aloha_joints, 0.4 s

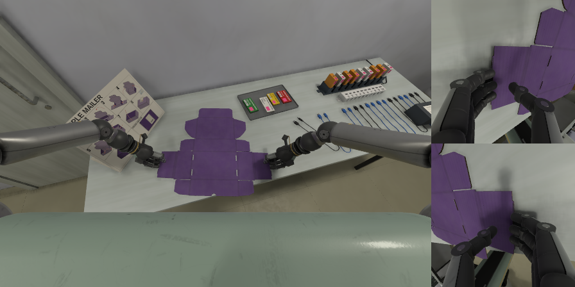R joints 60 56 -102 87 -39 9 -152, 455 -265 30, 1 45 -89, -1 -89 -45, 20, tips 0 -20 145, 23 22 148, 0 18 146, -23 17 146. L joints 62 56 -104 85 -39 12 -154, 461 276 32, 0 -45 -89, 0 -89 45, 20, tips 0 19 145, 23 -23 148, 0 -18 147, -23 -19 147. Torso joints 871. Base. Head 0 60. Camera 122 0 801, 50 0 -87, 0 -100 0
[1.077, 0.975, -1.817, 1.481, -0.681, 0.207, -2.680, 0.16, 0.000, 0.019, 0.145, 0.023, -0.023, 0.148, 0.000, -0.018, 0.147, -0.023, -0.019, 0.147, 1.047, 0.984, -1.787, 1.522, -0.674, 0.158, -2.654, 0.16, 0.000, -0.020, 0.145, 0.023, 0.022, 0.148, 0.000, 0.018, 0.146, -0.023, 0.017, 0.146, 0.871, 0.000, 0.000, 0.000, 0.000, 1.048]

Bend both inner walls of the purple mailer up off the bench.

[1.139, 0.969, -1.816, 1.594, -0.774, 0.059, -2.588, 0.15, 0.000, 0.019, 0.146, 0.023, -0.010, 0.144, 0.000, -0.018, 0.147, -0.023, -0.017, 0.147, 1.131, 0.971, -1.818, 1.630, -0.757, 0.025, -2.555, 0.16, 0.000, -0.019, 0.145, 0.023, 0.008, 0.144, 0.000, 0.018, 0.147, -0.023, 0.018, 0.146, 0.871, 0.000, 0.000, 0.000, 0.003, 1.046]
